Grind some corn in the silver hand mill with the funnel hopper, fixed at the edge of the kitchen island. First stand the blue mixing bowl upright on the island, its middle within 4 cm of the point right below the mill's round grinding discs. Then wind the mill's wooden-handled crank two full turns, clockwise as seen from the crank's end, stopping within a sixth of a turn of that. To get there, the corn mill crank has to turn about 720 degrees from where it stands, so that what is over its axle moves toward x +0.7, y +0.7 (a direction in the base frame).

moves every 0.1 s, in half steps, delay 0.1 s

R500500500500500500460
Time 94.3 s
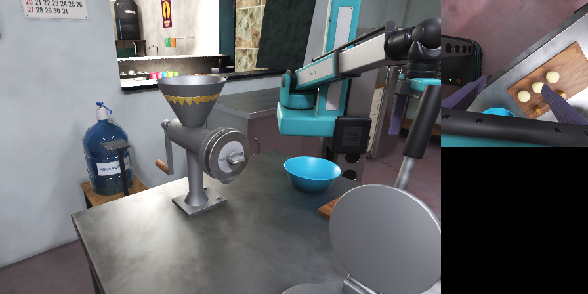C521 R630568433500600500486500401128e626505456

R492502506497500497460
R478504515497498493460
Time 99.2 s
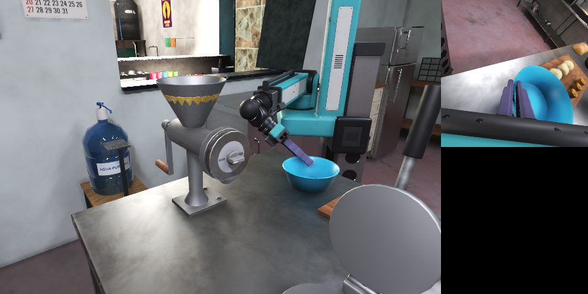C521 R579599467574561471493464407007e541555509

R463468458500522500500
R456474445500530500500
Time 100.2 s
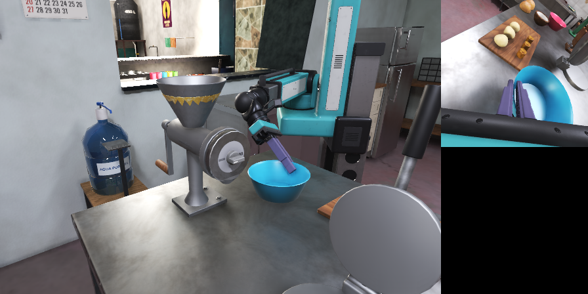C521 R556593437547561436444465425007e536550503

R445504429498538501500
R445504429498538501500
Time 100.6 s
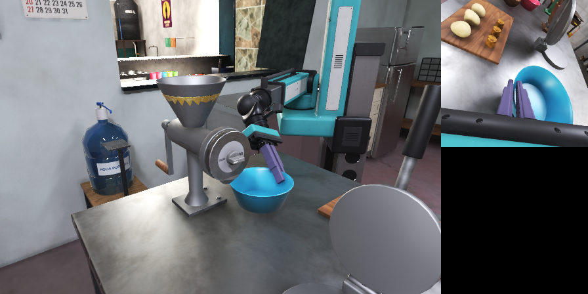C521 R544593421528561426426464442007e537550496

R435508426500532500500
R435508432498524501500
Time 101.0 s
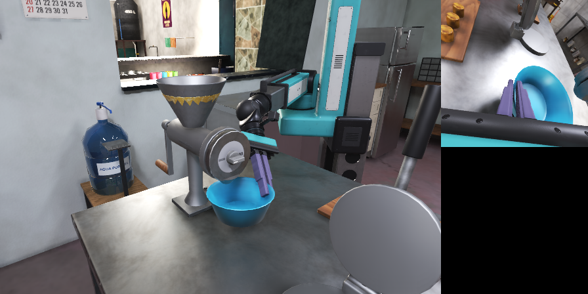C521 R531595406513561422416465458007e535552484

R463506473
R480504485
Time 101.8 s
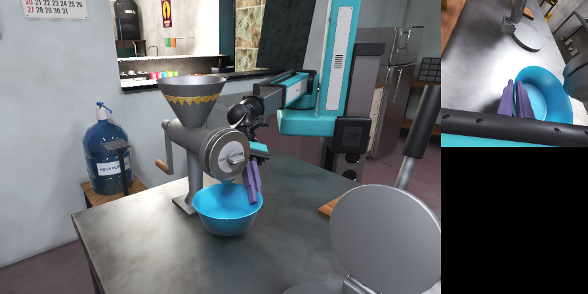C521 R525597401512561422416464459007e528553478

R500516500
R498512501
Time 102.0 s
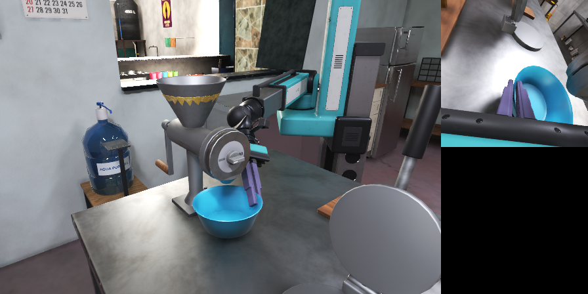C521 R525599401512561422416464459007e528555478

R498506501
hold
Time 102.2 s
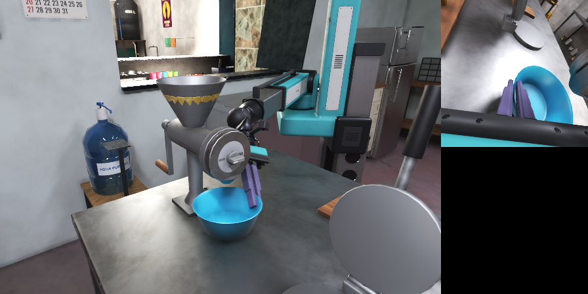C521 R525600401512561422416464459007e528556478

hold
R500502500500500500540
R500502500500500500540
R500500500502500499540
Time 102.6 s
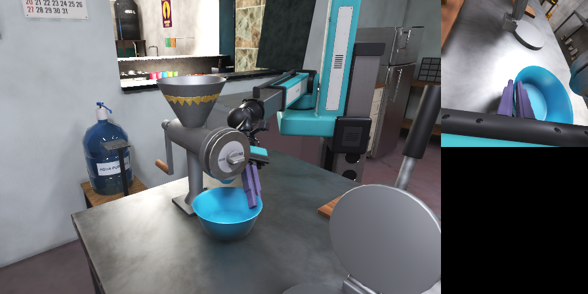C521 R525600401512561422417463459007e529556478

R500500500500500497540
R500500500499500498540
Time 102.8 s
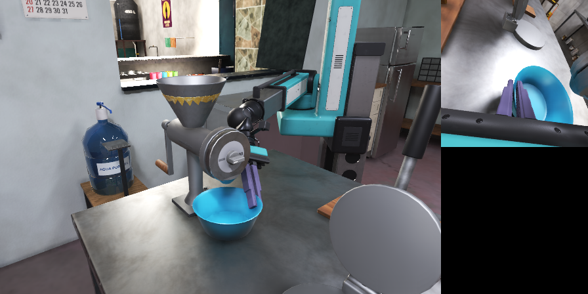C521 R525600401512562422416464458019e529556478

R500500500500502500528
hold
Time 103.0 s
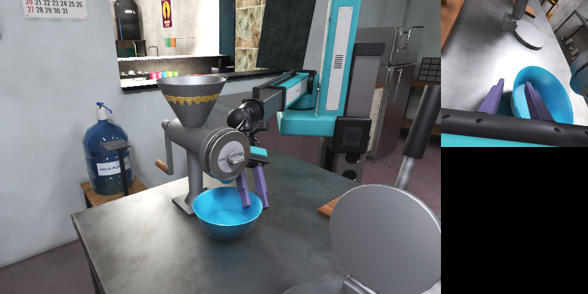C521 R525600401512561422416464459047e528556478

R500498500500500500500
hold
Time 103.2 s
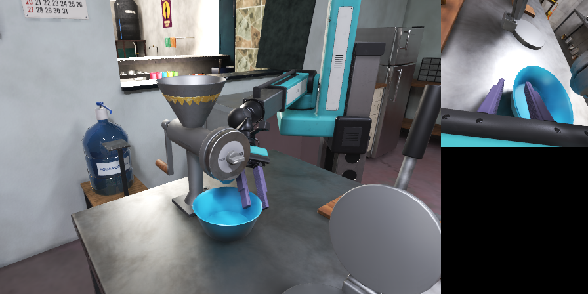C521 R525600401512562422416464459057e529556478

hold
R501492504
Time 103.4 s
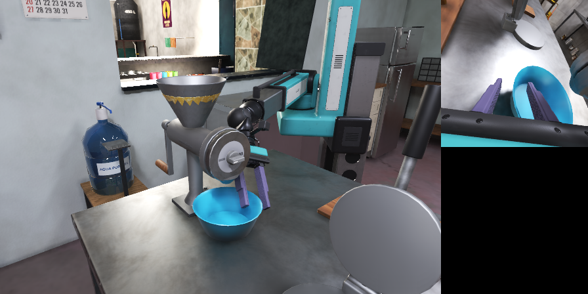C521 R525600401512561422416464459058e529556478

R503478516
R502462537
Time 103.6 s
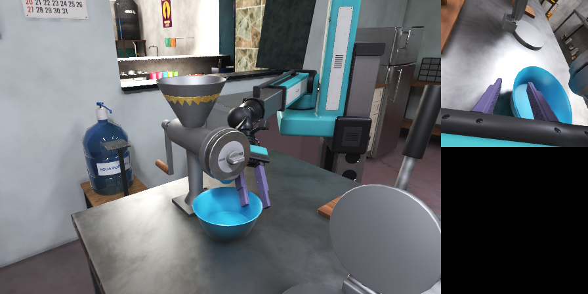C521 R525599402512561422416464459058e529555478

R502452563
R494454582500500503500
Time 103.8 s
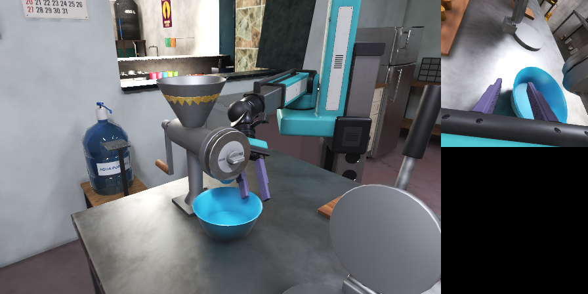C521 R525594407512561422416464459058e529552481

R482464596501498504500
R471478601503498507500
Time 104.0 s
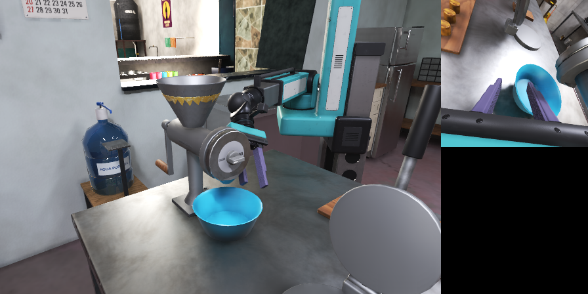C521 R524590416511561422417463459058e530548490

R458486601505498509500
R447494597503498510500
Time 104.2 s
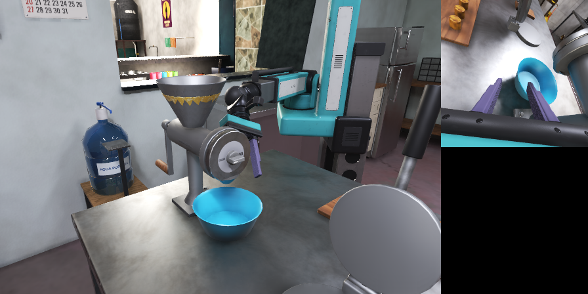C521 R521588427510563423418461458058e529545499

R439496593504498512500
R432496591504498512500
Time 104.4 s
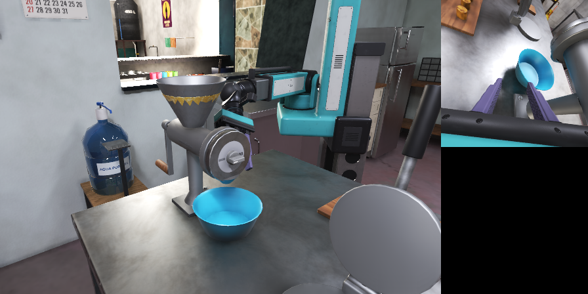C521 R515587437508564423420458457058e526544508

R428494586504498512500
R422496581504498512500
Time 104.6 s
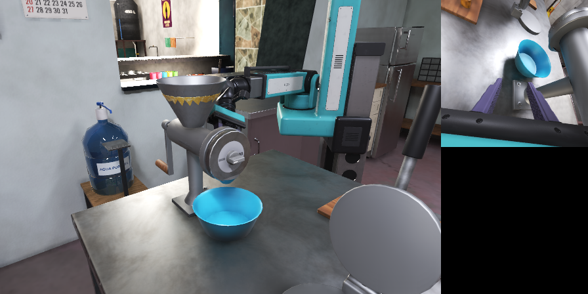C521 R507586447506565424422455456058e522543516

R417496575504498512500
R412496569504500512500
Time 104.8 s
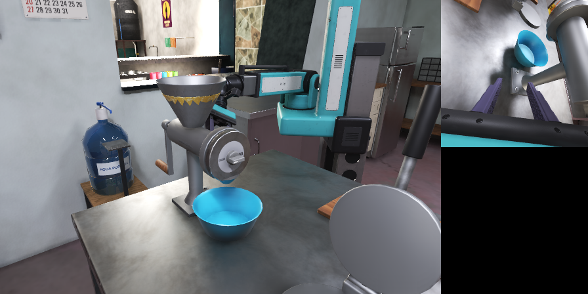C521 R499586455503566425425453455058e516541523

R408496564506500511500
R403498558506498511500
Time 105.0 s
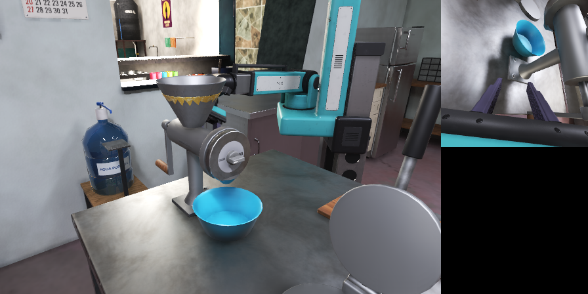C521 R490585462501567426427450454058e510540529

R399502550504498512500
R399514537504498512500
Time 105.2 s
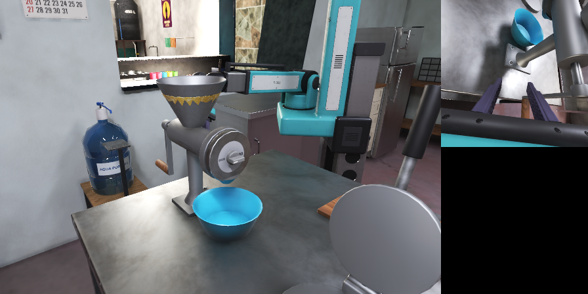C521 R479585468499569427429448452058e502539533

R398528520504500512500
R408546497503500510500
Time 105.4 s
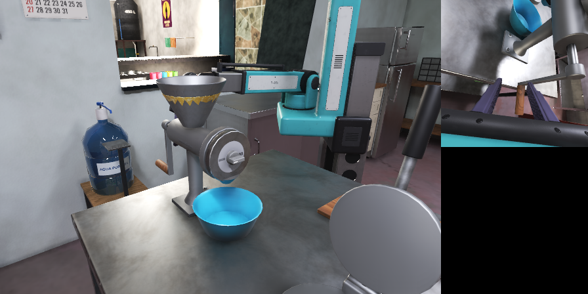C521 R469587472497570428432446451058e494540535

R427564474
R447572460
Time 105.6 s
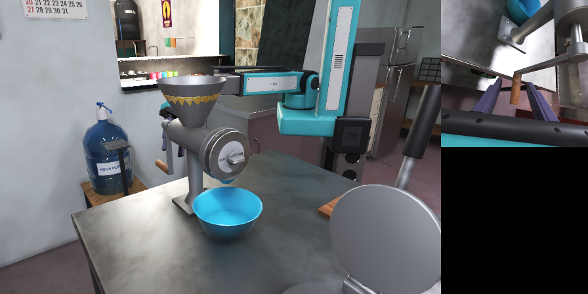C521 R459593471495570429434444450058e486543534

R462568456
R473558463
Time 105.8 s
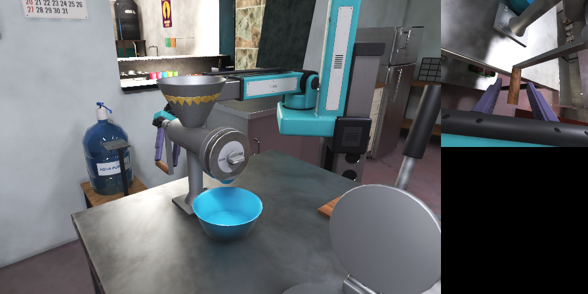C521 R454600466495570429434444450058e480549530

R481548469
R484540477
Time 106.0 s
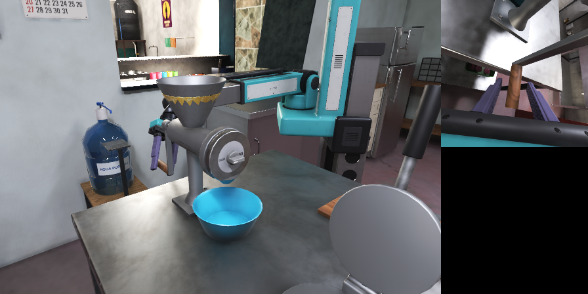C521 R452606462495570429434444450058e477555526

R489528483
R492516491
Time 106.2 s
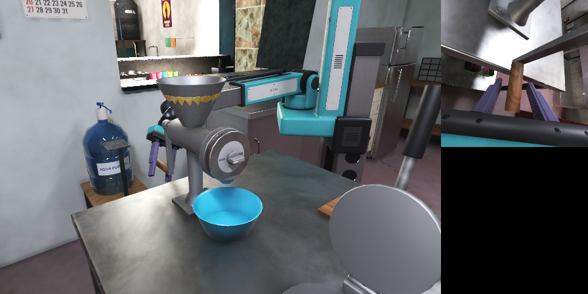C521 R450610460494570429434444450058e475559524

R497506497
hold
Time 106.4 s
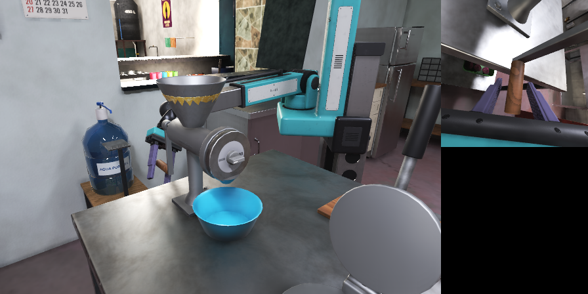C521 R449612459494570429434444450058e474561522

hold
hold
R500500500501500502460
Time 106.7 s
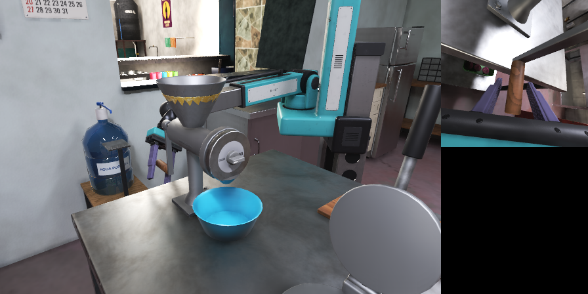C521 R449612459494570429434444450058e474561522

hold
R500500500500500500500
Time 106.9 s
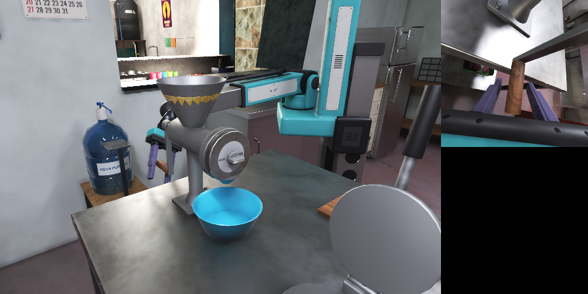C521 R449612459494570429434444450058e475561522

hold
hold
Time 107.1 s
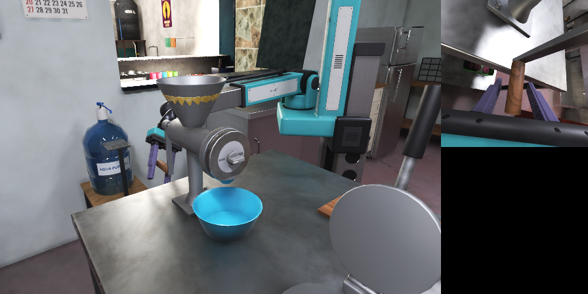C521 R449612459494570429434444450048e475561522

hold
hold
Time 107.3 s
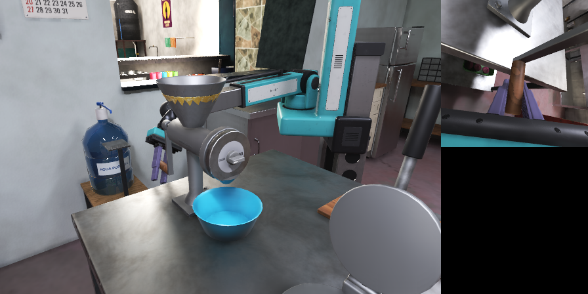C521 R449612459494570429434444450026e475561522

hold
R511498507
R528494521
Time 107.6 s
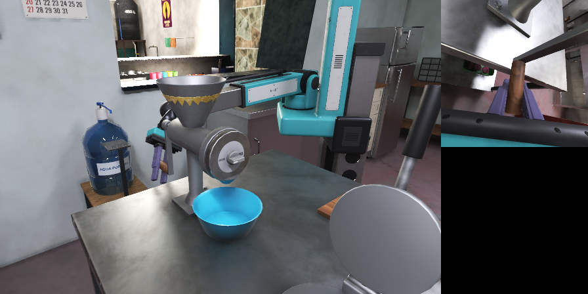C521 R449612459494570429434444450026e475561522

R554486539
R576472557
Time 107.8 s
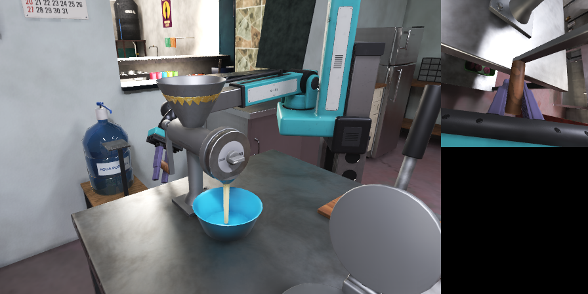C521 R451612460494571430433445450026e476560524

R588454565
R588438565
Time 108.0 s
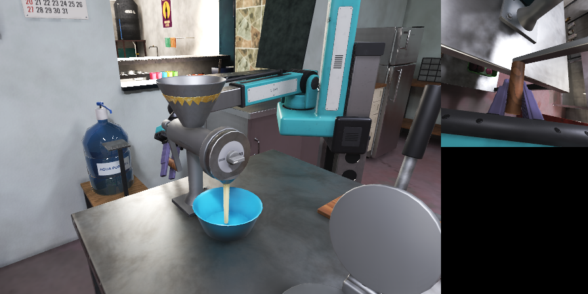C521 R458610466494570429434444450026e484558529

R582424560
R571412553
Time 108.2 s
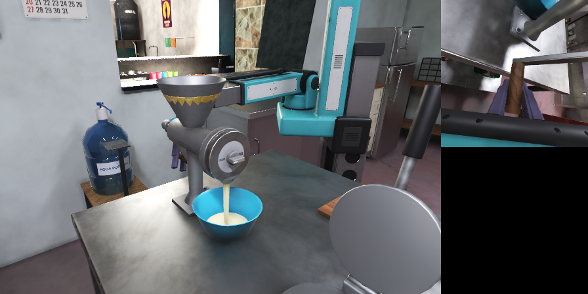C521 R467604472494571429434444450026e493554535

R559400545500500500504
R550388537
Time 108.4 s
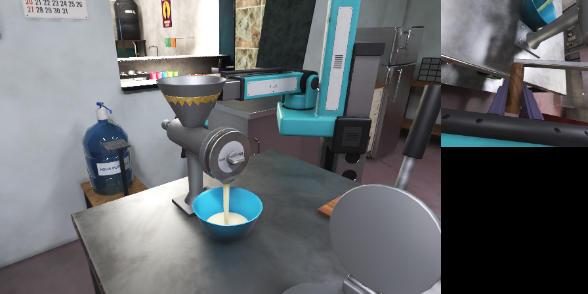C521 R475596478494571430433445450026e500547541

R537372530
R523376515498500501490
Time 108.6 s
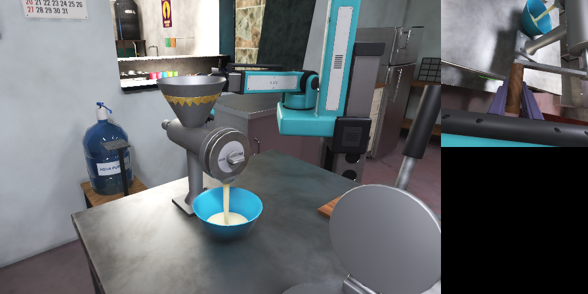C521 R480586482494571430434444450026e506539545

R506372508
R495370497
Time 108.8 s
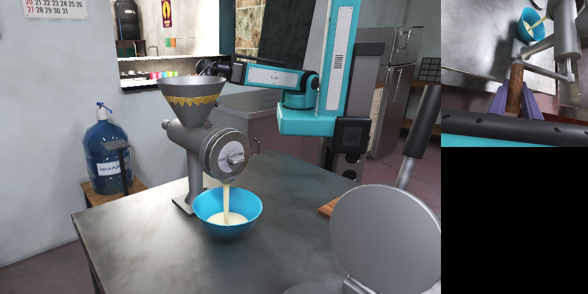C521 R483574484494571430433445450026e508528546

R480374488
R467380478
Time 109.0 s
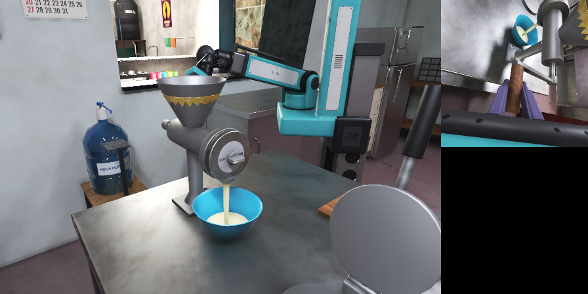C521 R483561484494571430433445450025e508518546

R454384468
R442394460
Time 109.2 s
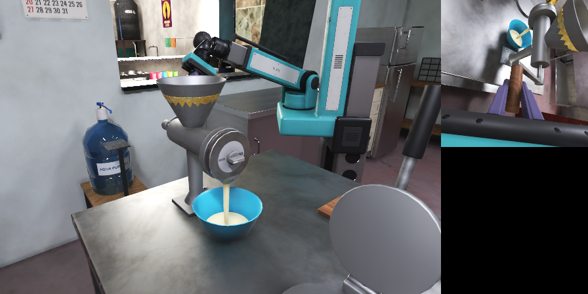C521 R481549482494572431433446450026e504507544

R430416448
R420428439
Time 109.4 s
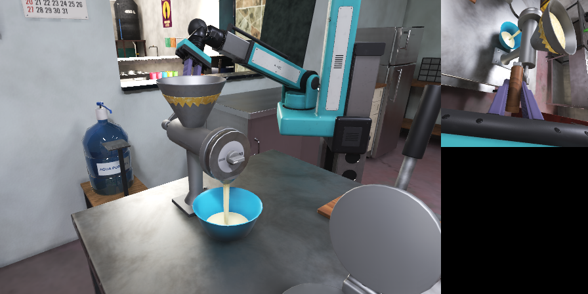C521 R476539479494571430433445450025e499498540

R408436433
R400454427
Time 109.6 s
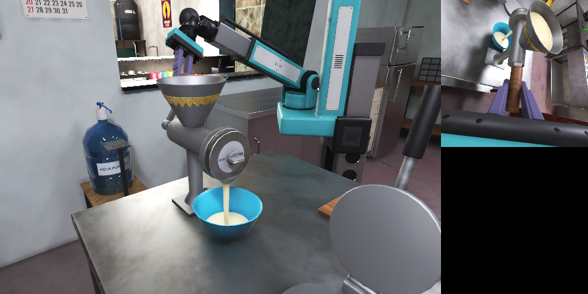C521 R469531473495572430433446450026e491491534

R400478427497500503504
R397500426
